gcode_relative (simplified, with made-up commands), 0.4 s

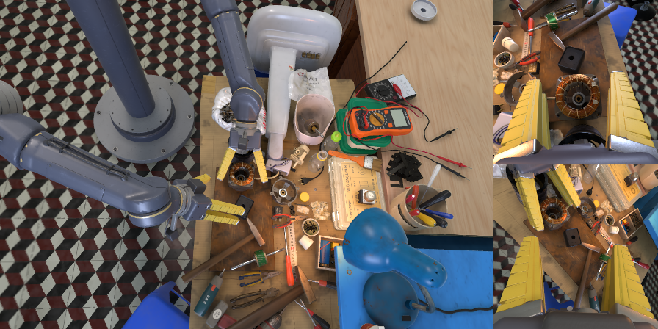R 758 -233 169, 33 57 -75, 94 -13 31, 110. L 748 -130 68, 47 -63 -62, -80 -60 0, 105. Camera 894 -395 952, -17 33 -93, 78 62 7

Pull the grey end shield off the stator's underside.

T1 G91 G1 X0.0 Y-0.1 Z0.0
T2 G91 G1 X-0.4 Y-2.1 Z-0.1 A-0.1 B-0.2 C-1.0 S46.9
